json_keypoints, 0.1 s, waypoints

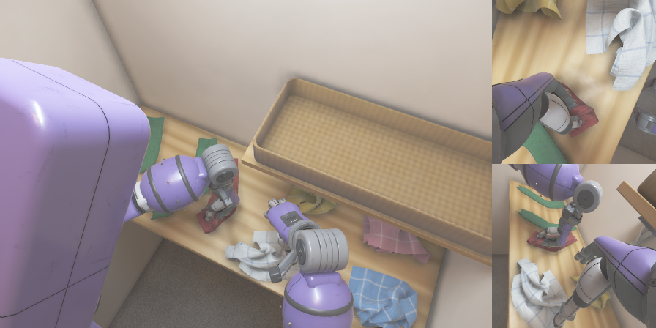R 380 -131 962, 0 0 -100, 65 76 0, 96, tips 15 -12 123, 21 106 124, 4 107 125, -13 107 122. L 391 72 826, -57 40 -72, -59 41 69, 2, tips 16 -39 124, 21 -58 125, 4 -55 124, -13 -56 122. Base. Camera 132 -212 1748, 42 26 -87, 44 -90 -5
{"right": {"points": [380.1, -130.7, 1082.0, 342.3, -174.8, 962.1, 417.2, -86.2, 962.0], "thumb": [15.1, -12.1, 123.1], "index": [21.0, 106.0, 124.1], "middle": [4.0, 106.5, 125.3], "ring": [-12.5, 106.7, 121.6]}, "left": {"points": [459.5, 24.0, 912.6, 384.5, 76.1, 833.9, 397.7, 66.9, 818.4], "thumb": [16.1, -39.1, 123.6], "index": [20.9, -57.9, 125.4], "middle": [4.1, -54.8, 124.2], "ring": [-12.5, -56.4, 121.8]}, "base": [0.0, 0.0, 0.000]}

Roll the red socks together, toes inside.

{"right": {"points": [380.7, -130.4, 1082.9, 343.0, -174.6, 963.0, 417.9, -86.0, 962.9], "thumb": [14.9, -12.0, 123.1], "index": [21.1, 105.6, 124.3], "middle": [3.9, 106.3, 125.3], "ring": [-12.6, 106.7, 121.6]}, "left": {"points": [458.2, 24.7, 913.4, 380.7, 78.5, 837.5, 399.7, 65.3, 815.5], "thumb": [14.6, -30.0, 125.0], "index": [21.2, -61.5, 125.8], "middle": [4.3, -63.0, 125.7], "ring": [-12.5, -62.1, 121.8]}, "base": [-0.5, 0.2, 0.000]}
